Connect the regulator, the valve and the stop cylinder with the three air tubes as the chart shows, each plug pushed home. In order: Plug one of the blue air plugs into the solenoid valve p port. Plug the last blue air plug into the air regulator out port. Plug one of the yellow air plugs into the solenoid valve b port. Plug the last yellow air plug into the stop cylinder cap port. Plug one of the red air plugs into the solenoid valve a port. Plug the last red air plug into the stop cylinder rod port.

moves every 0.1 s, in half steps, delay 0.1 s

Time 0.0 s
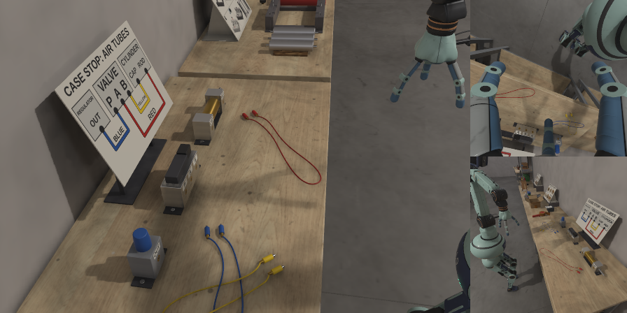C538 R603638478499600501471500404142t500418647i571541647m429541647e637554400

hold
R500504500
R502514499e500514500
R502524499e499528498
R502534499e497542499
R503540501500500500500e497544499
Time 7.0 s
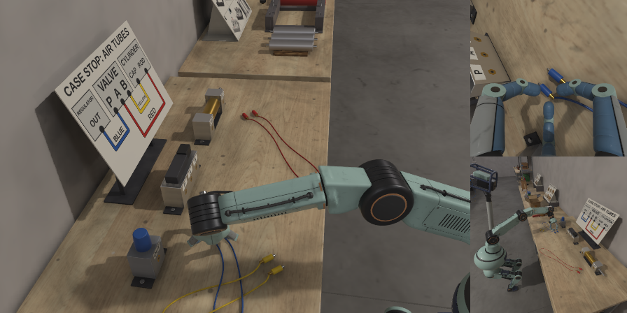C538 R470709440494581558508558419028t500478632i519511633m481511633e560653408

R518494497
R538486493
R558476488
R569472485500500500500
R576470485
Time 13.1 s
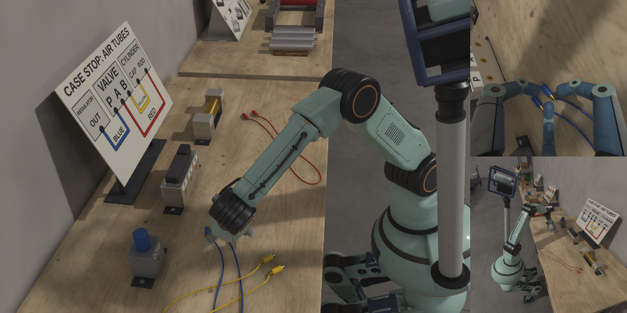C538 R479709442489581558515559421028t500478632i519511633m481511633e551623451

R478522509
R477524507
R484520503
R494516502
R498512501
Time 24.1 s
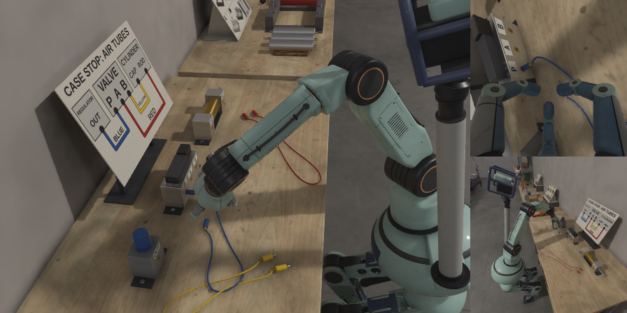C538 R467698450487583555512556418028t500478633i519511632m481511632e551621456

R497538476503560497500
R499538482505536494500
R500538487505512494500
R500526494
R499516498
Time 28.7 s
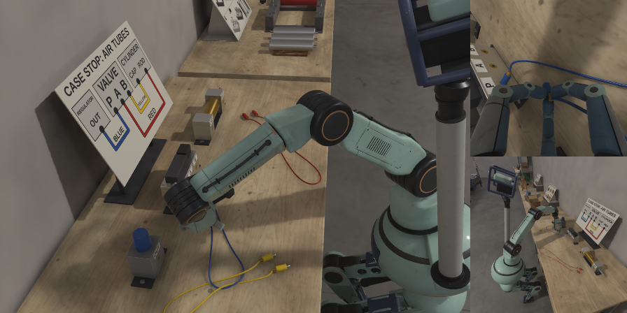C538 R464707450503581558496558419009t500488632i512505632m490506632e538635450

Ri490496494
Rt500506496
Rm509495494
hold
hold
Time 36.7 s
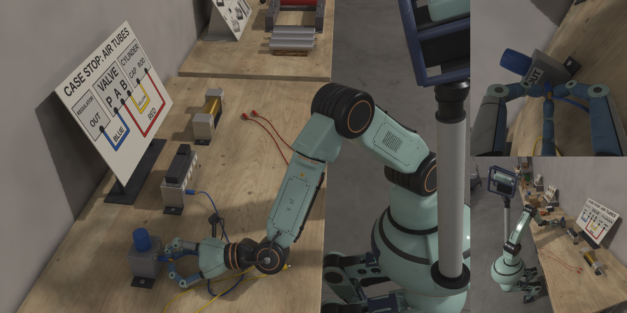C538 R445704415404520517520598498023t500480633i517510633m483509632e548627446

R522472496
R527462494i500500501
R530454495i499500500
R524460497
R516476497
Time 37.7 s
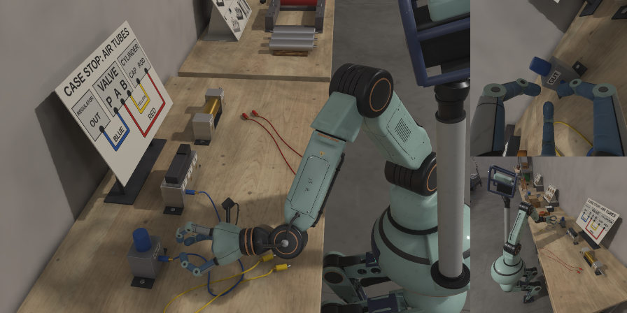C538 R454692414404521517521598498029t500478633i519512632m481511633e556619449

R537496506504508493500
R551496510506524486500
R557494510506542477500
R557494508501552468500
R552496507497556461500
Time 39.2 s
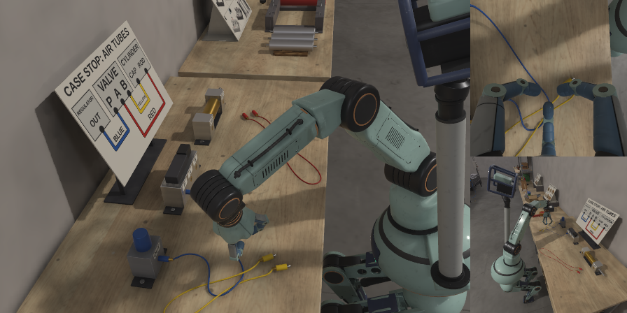C538 R492696421527591532571504430028t500478633i519512632m481511633e547626448

R524538510470512450500
R519542509480508460500
R514538506490504474500
R509528503498502486500
R507518502
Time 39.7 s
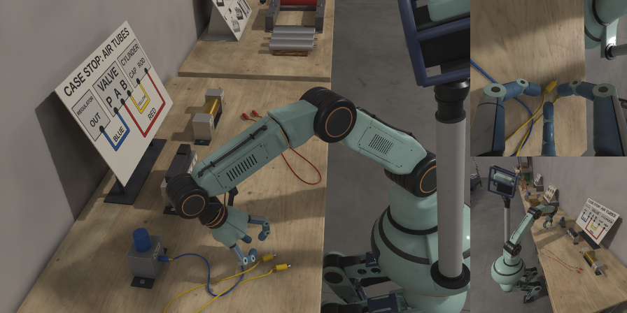C538 R498706422556581515563471428028t500478633i519512632m481511633e539634450

R502512501501500498500
R500508500
hold
R500502500
hold
hold
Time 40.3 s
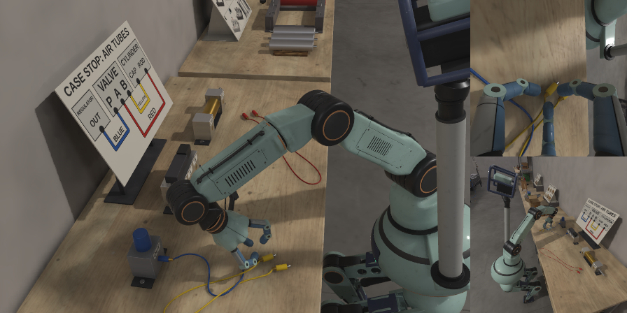C538 R498707422556581516563471428028t500478633i519512632m481511633e538635450

hold
R510514493500498500500
R521526485500496500500
R521530485
R517528488500498500500
R509522495
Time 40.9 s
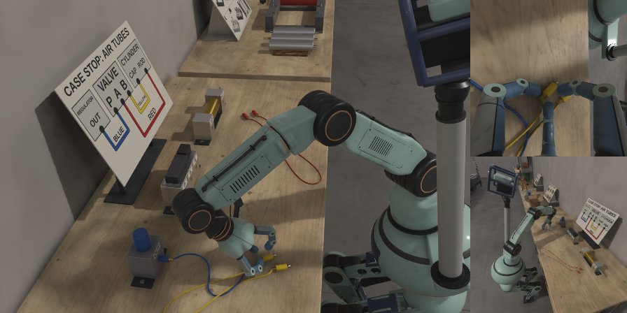C538 R502713420556581517564471429028t500478633i519512632m481511633e539635448

R504514499
Rt500505500i496497500m504498500
hold
Rm504497500
R504510499t500503501i496498500m504497500
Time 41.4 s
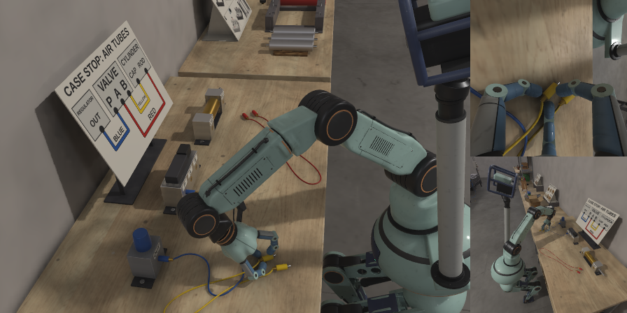C538 R502714419555582517564471429021t500482632i516509632m484511633e539634448

Rt500503501i496498500m504497500
Rt500503501i496498500m504497500
Rt500504500i496498500m504497500
Rt500504500i500500501m499499500
Rt500500499i499499499m501498499
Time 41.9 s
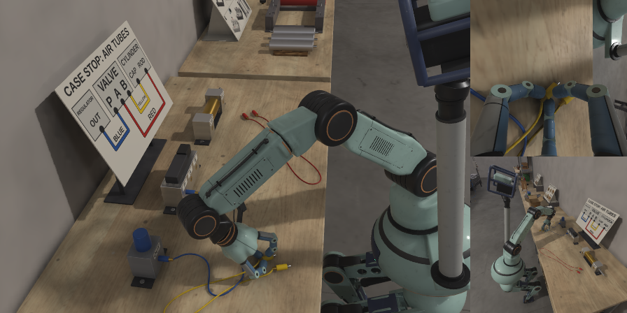C538 R502714419555581517565471429013t500486633i513508633m488508633e539634448

Rt500502498i496497497m504497497
R502508499i495497497m504496497
hold
Rt500503498m505496496
hold
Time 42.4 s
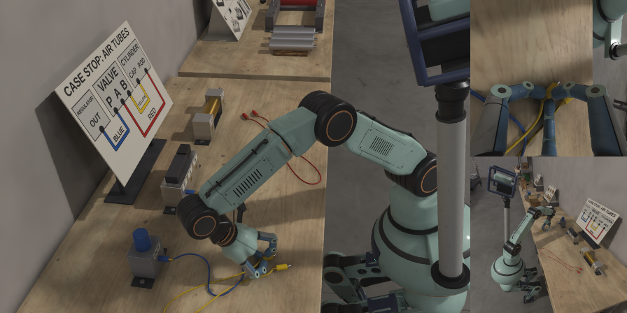C538 R502714419556581517564471429011t500486632i511506630m489508632e539635448

R502504499t500504498m506495496
R502500499
R500492500t500505497i497498500m507494495
R500484500
R500472500t500506496i496498499m507494494
R500464500t500507496i493496496m508494494
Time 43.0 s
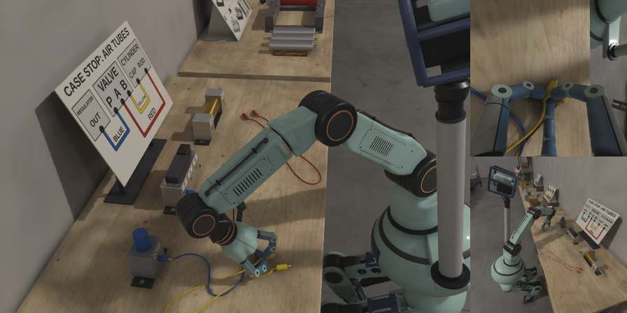C538 R503712419556581517564471429009t500486632i510506631m490507632e540634448

R500472500
R500484500
hold
Rt500504498i498499500m506495496
Rt500505497i497499499m507494495
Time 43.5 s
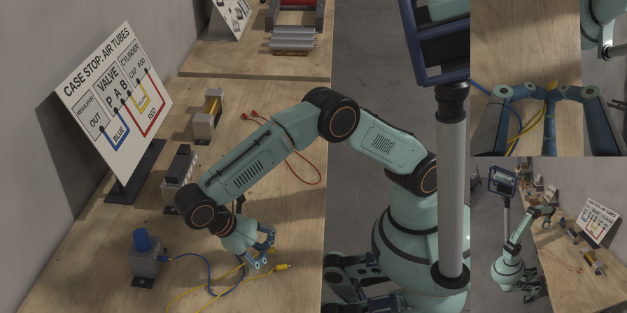C538 R503707419556581517564471429003t500489631i506503628m491507632e540632449

Rt500506497m508494494
R499496502i496498498m508493494
R498480507497504503500
R496464516492512507500
R493452531484530511500
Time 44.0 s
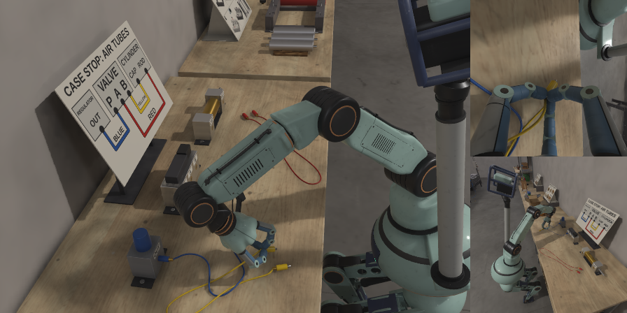C538 R502703420555583513562470428003t500489632i505503629m491507633e542629451

R490448545478550511500
R489458555475562507500
R488470558476568505500t500508495i495497497m510492492
R488478558478572503500i495498497m509493492
R489486555479572500500i494497496m511492491
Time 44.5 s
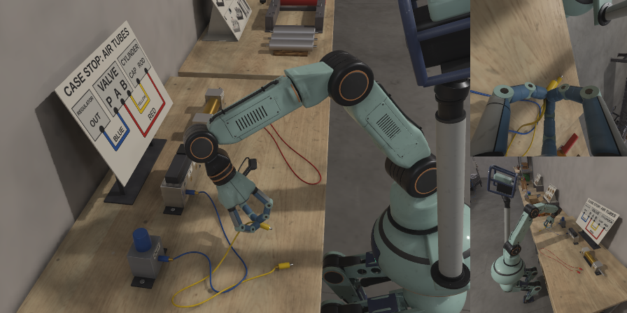C538 R499692434542584465516455412002t500489632i505503629m492507633e555617470

R489492553482574495500t500510494i493496495m512491490
R490496551481574493500
R490500551481574493500m513491489
R494502548483574493500t500510493i492496495m513490489
R493502546483576491500
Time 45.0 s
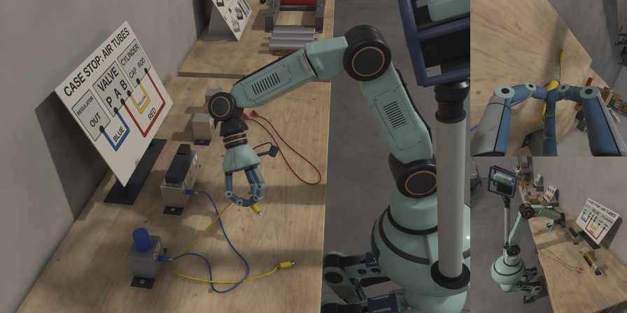C538 R495691447508572431455441433002t500490633i505503629m492507633e568610479

R492500544483574491500
R492502544483574491500
R494502543480574489500
R495502545480574489500
R493502546480574489500
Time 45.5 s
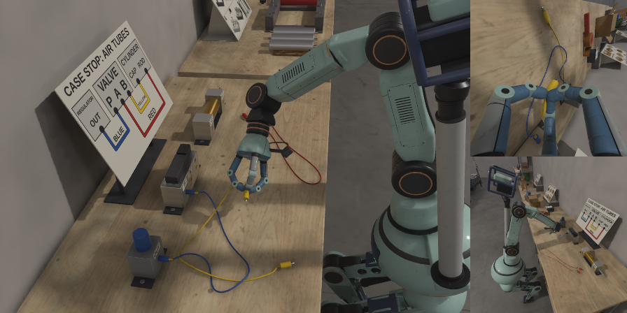C538 R492691458467561428421440486002t500490633i505503629m492507634e582605478

R490502545478572490500
R491502547478572488500
R489500547476570489500
R488500550474570489500
R487502554474568489500
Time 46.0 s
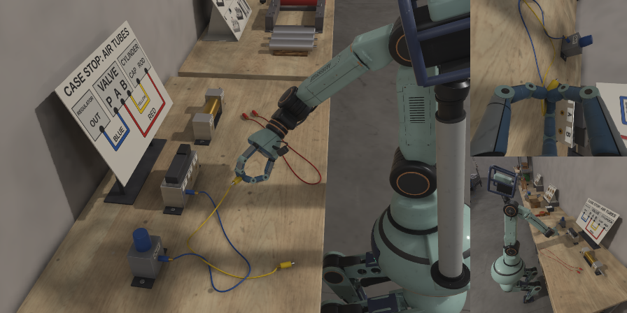C538 R488691472430552451429454553002t500490633i505503629m492507634e592602474

R483504555472566490500
R479506556470566490500
R474512558469562488500
R464518555469556488500
R457526551472550490500
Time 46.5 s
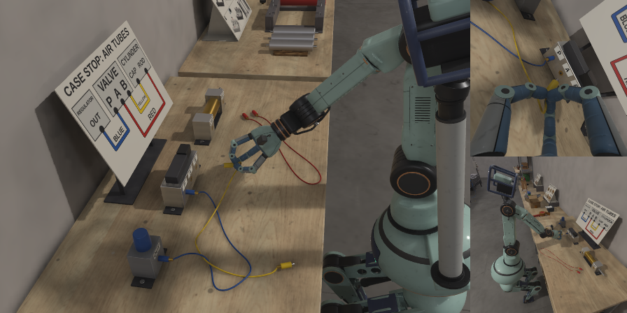C538 R482693489416551484472482594002t500490633i505502629m492507634e592602474

R456534540478538490500
R454536528487524491500
R460534518494510493500
R468528512496502495500
R481518506t500509494i494497496m511491490
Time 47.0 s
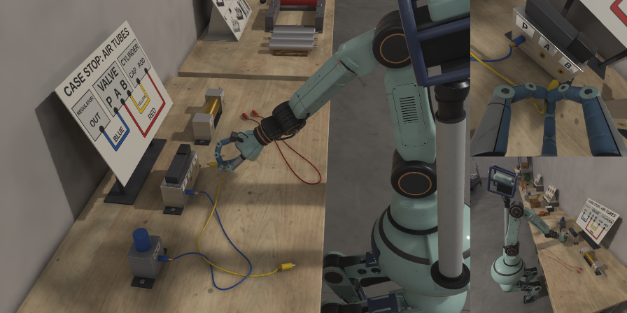C538 R470703499418557496495500600002t500490633i505503629m492507634e578606479

R488510502t500508495i495497497m510492492
R494504500
R498504501
R498502501
hold
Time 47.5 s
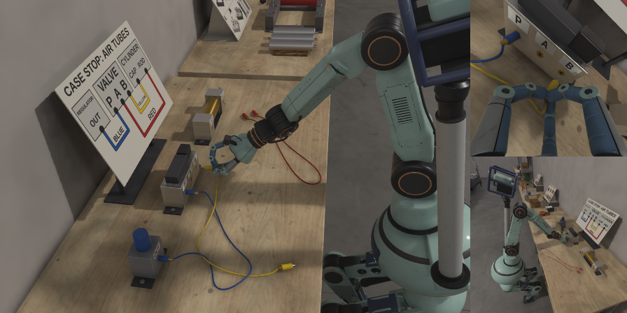C538 R468705499418557496495500600002t500490633i505503629m492507634e576607480

hold
hold
hold
hold
R492498500499496498500
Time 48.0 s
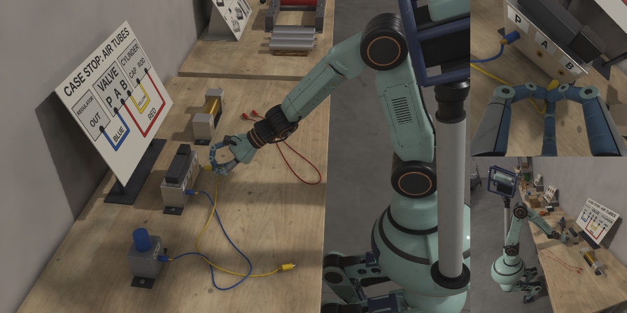C538 R468705499418557496495500600002t500490633i505503629m492507634e576607480

R482498503499494496500
R481500506
R485498505
R488498502
R488500502
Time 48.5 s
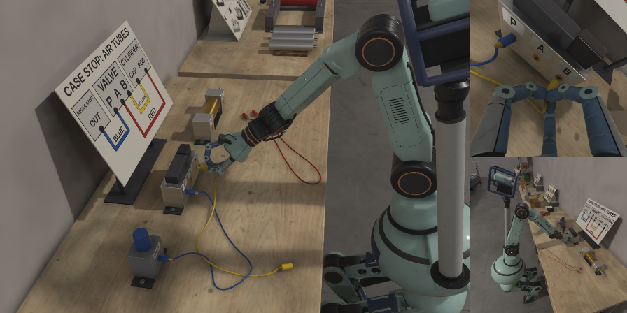C538 R464705500419559494493500600002t500490633i505503629m492507634e573608481

R486500502
R484500503t500509494i494497496m511491490
R482500503t500510493i493496495m513490489
R480500504t500511493i492495494m514490488
hold
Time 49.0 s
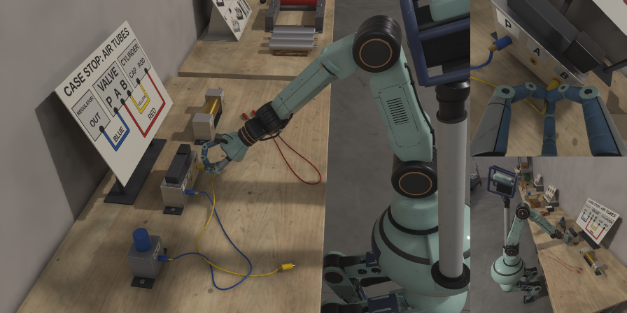C538 R461705500419559494493500600002t500490633i504502629m492507634e571609482

hold
hold
hold
R488498502
hold
R488496502
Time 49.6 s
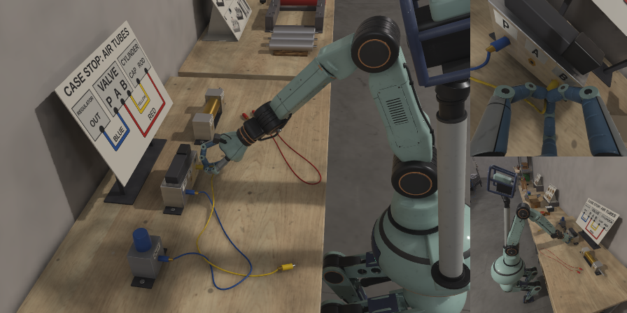C538 R461705500419559494493500600002t500490633i504502629m491507634e571609482

hold
R492496500
R496496499
R499498498
R501498498
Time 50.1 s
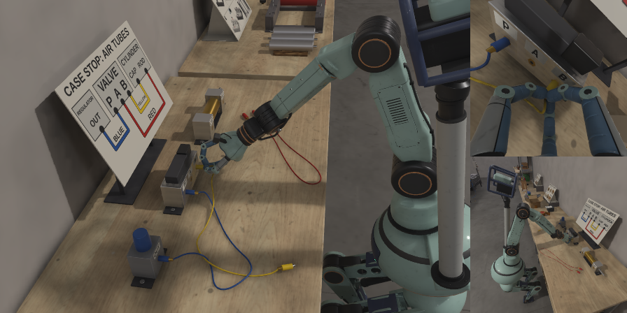C538 R462704500419559494493500600001t500490633i504502630m491507634e571608482

R501498498
R502498499
hold
hold
R500500500t500509493i493496495m513490489
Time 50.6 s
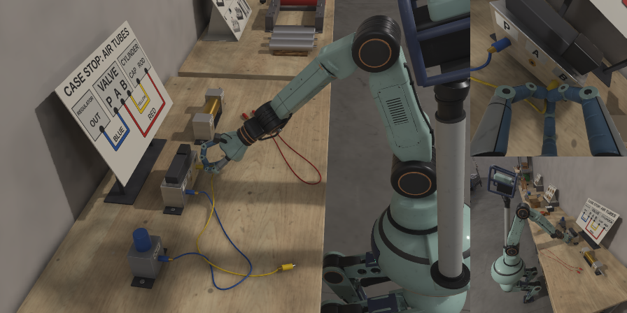C538 R462704500419559494493500600002t500490633i504503630m492507634e572608482

Rt500502496i501500499m504495494
Rt500493498i510505502m495501497
R502498501t500496499i508505503m496500498
R510490499t500487501i513508503m488504499
R518482497t500491501m488504500
R520476496t500494501m489503499
R522470496t500499500m493502499
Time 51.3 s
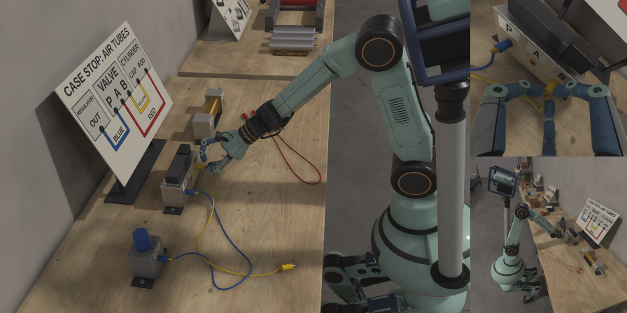C538 R464702500419558494493500600027t500478633i517510632m481512633e576607480

R526462496m498500500
R530454495m503499500
R525462494
R518476497m504499500
R506490498
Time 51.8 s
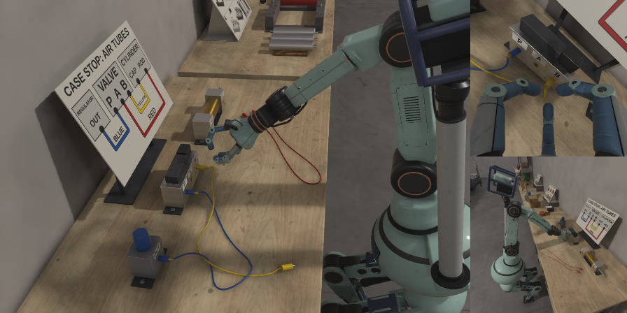C538 R471691498419559494493500600029t500478633i519511633m480511632e587603476

hold
R500500500
hold
R501500498
R507500483502494499500
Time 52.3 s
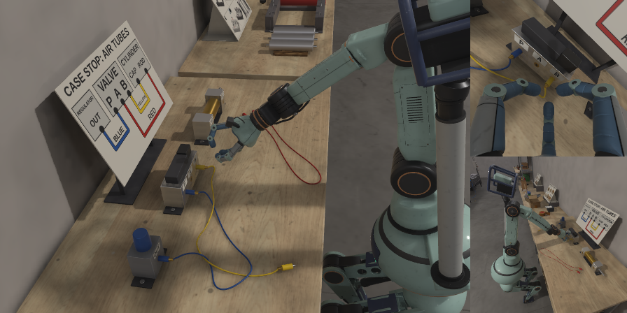C538 R472691498419559494493500600028t500478633i519511633m481511632e587603476

R515500466506484500500
R522498449513470502500
R528500439520456502500
R529500437522446504500
R528500439524440503500
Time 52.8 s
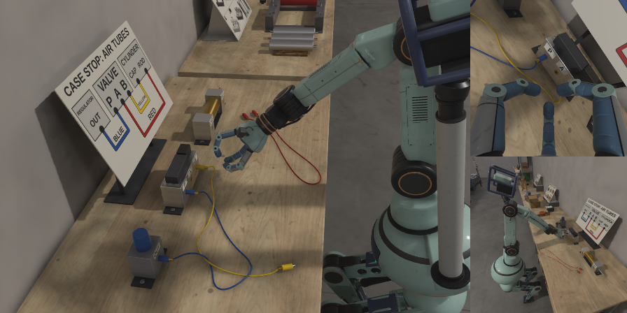C538 R478691484423559477461485591028t500478633i519511633m481511632e592602474

R524500443526438505500
R523500445525436505500
R522500447525434505500
R522500449523432508500
R519500452521432508500
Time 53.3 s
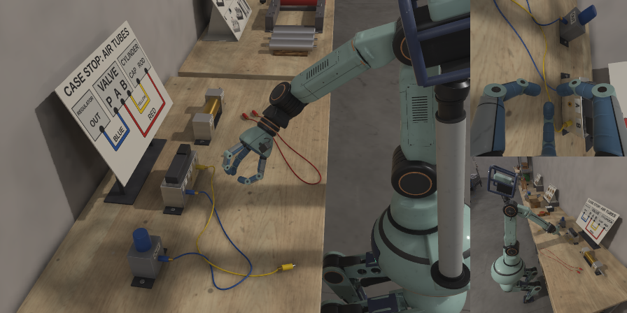C538 R485691468442565451420463547028t500478633i519511633m481511632e590603475

R518500455521432508500
R518500455521432508500
R517500453519430509500
R516498456517428507500
R516498456517428507500
